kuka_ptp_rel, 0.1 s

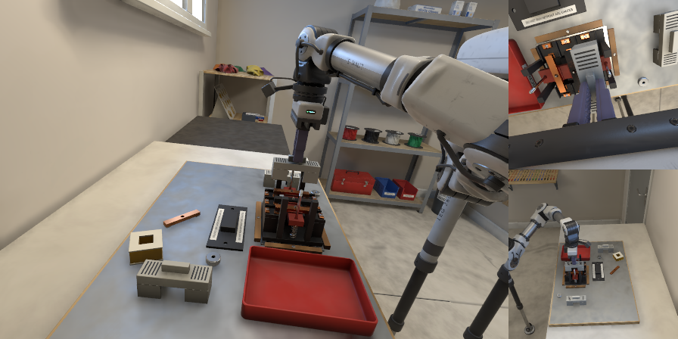R joints -61 109 65 118 62 102 -65, 614 -22 182, 0 0 -100, 1 -100 0, 9. Torso joints 556. Base. Camera 706 539 364, 0 -93 -38, -99 -5 10

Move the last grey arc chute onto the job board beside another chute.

PTP_REL {A1 2.11, A2 1.46, A3 -0.07, A4 -1.50, A5 -1.01, A6 0.08, A7 -1.13}
GRIP(0.2)
